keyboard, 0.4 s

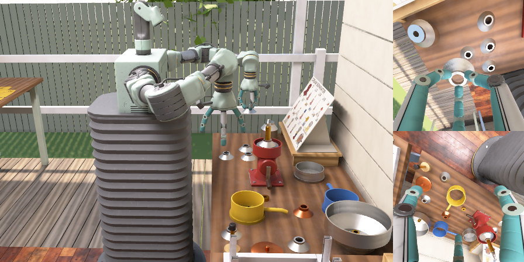R 85 510 1296, 0 100 0, 4 0 100, 142, tips 0 -82 147, 71 41 147, -71 41 147. L 262 640 1986, 1 100 0, 16 0 -99, 29, tips 0 21 146, 20 -12 147, -20 -11 147. Base. Camera 861, 0 36 93, 100 1 0

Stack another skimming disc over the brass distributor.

L> d8 r53 s79 x15 thumb 0 -1 -1 index -1 0 -1 middle 1 1 -1
